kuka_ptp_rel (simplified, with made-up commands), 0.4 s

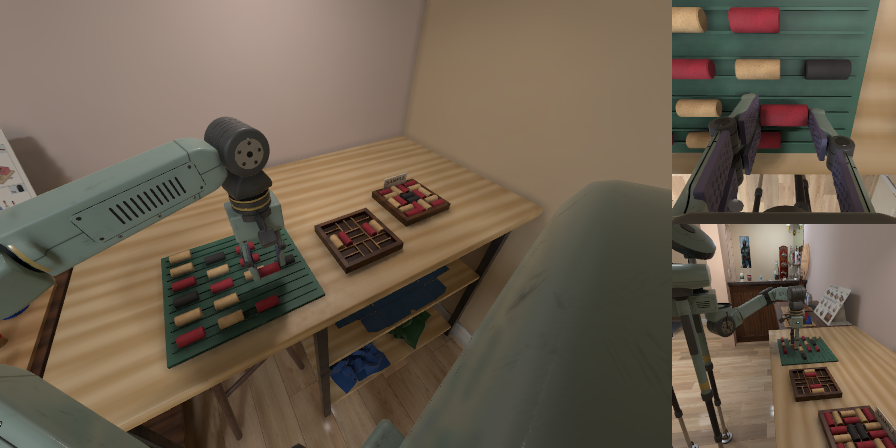R joints -32 105 72 118 68 98 104, 565 -201 74, 0 0 -100, -26 -97 0, 43. Torso joints 595. Base. Camera 217 -58 474, 55 -53 -65, -70 -72 0

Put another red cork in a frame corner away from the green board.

PTP_REL {A1 17.35, A2 2.48, A3 5.52, A4 -12.94, A5 1.47, A6 -1.17, A7 -3.60}
GRIP(38.6)
